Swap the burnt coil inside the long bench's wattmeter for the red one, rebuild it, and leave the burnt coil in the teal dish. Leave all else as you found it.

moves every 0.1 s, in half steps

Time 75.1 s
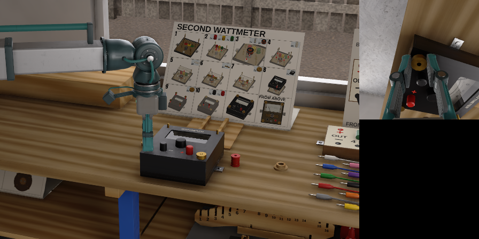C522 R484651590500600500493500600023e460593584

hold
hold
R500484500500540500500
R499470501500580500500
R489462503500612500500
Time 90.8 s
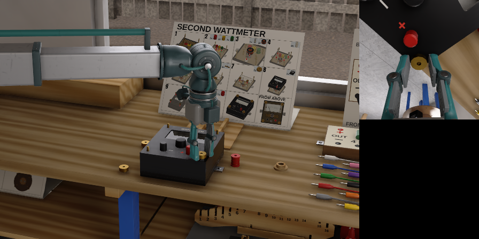C522 R518652580500600500589500545029e493594576

R500500500499656499500
R500500500500656500500
R500500500500656500500
R500500500500656500500
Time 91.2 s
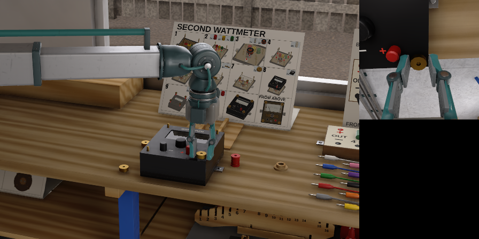C522 R518652580500600500591500459029e493594576

R500500500500656500500
R500500500500656500500
R500500500500656500500
R500500500500658500500
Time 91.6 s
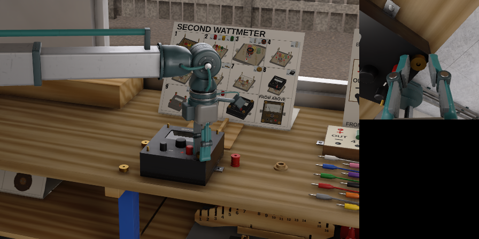C522 R518652580500600500535500406029e493594576

R500500500500658500500
R500500500499656499500
R500500500499656499500
R500500500499656499500
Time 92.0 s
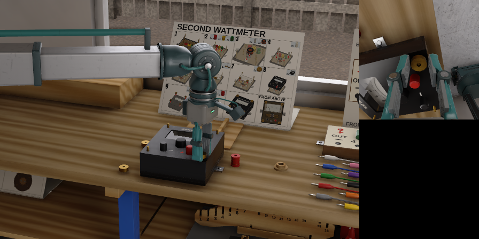C522 R518652580500600499440499420029e493594576

R500500500501650499484
R500500500501610499500
R500500500500558500500
R500500500500478500500
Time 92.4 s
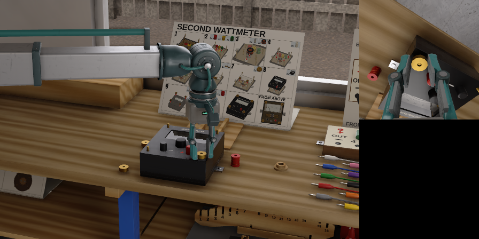C522 R517652580500600500403500476024e493594576

R501500501500412500500
R500500500500366500500
R500500500500350500500
R500500500500344500500
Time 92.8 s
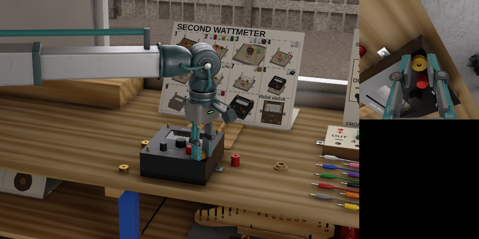C522 R518652580500600500433500426024e493594576

R500500500500344500500
R500500500500344500500
R500500500499344501500
R499500499499344501500
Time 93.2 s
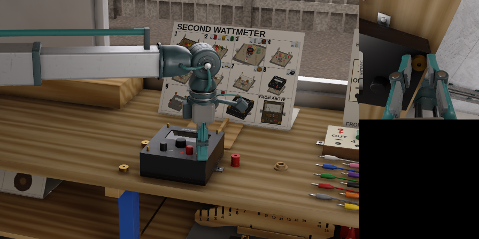C522 R518652580500600500516500401023e493594576

R499500499499344501500
R499500499499344501500
R499500499499342501500
R500500497499342501500
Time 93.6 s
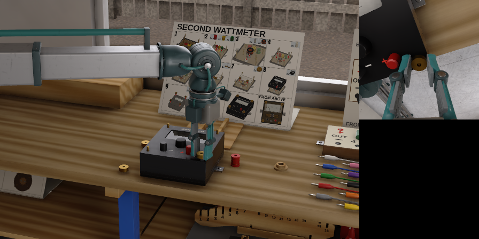C522 R518652580500600500587500451023e493594576

R500500497500344500500
R500500497500344500500
R500500497500344500500
R500500497500344500500
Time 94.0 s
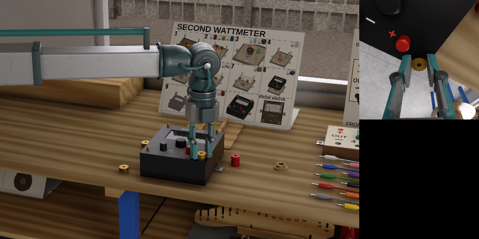C522 R517651580500600500596500527023e493594576

R503500497500344500500
R503500497500344500500
R503500497500350500510
R503500497499388499505
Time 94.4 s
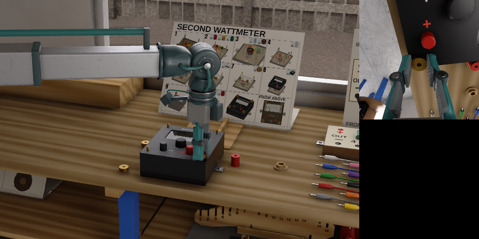C522 R517651580500600500529500596023e493594576

R503500497499434499500
hold
hold
R500500503500498500500
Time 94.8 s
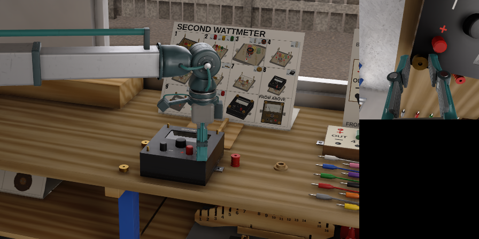C522 R518651580500600500501500600029e493594576

hold
hold
R500500500
hold
hold
